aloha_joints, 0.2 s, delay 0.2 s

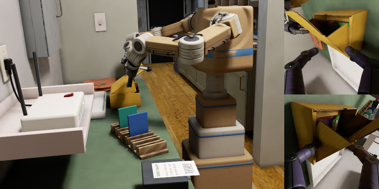R joints 70 40 -74 89 -46 14 44, 478 -92 111, 17 79 -59, -11 61 79, 54, tips 0 -33 145, 0 39 146. L joints 73 48 -68 93 -54 19 45, 469 139 156, 16 -79 -59, 11 61 -79, 56, tips 0 37 146, 0 -36 147. Torso joints 467. Base. Camera 493 1618 484, -5 -96 -27, -100 7 -6
[1.280, 0.835, -1.193, 1.625, -0.935, 0.334, 0.787, 0.45, 0.000, 0.037, 0.146, 0.000, -0.036, 0.147, 1.229, 0.703, -1.286, 1.549, -0.810, 0.246, 0.766, 0.43, 0.000, -0.033, 0.145, 0.000, 0.039, 0.146, 0.467, 0.000, 0.000, 0.000]

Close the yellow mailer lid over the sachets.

[1.292, 0.849, -1.185, 1.634, -0.950, 0.350, 0.794, 0.45, 0.000, 0.037, 0.146, 0.000, -0.036, 0.147, 1.225, 0.698, -1.289, 1.540, -0.808, 0.246, 0.762, 0.44, 0.000, -0.041, 0.147, 0.000, 0.032, 0.146, 0.467, 0.000, 0.000, 0.000]
